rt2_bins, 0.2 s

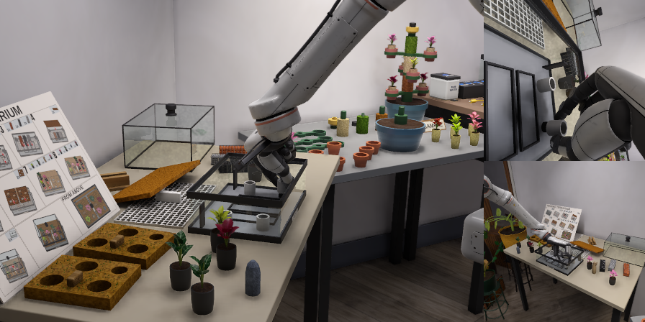R 677 99 49, -3 -57 -82, 97 -21 11, 3, tips 21 45 176, 31 88 179, 8 52 100, -13 48 93, -28 48 86. Base. Camera -283 1081 526, 71 -63 -30, -66 -75 0

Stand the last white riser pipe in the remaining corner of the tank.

0 128 128 126 129 129 128 255 128 128 128 128 128 128 128 128 128 128 128 128 128 128 128 128 128 128
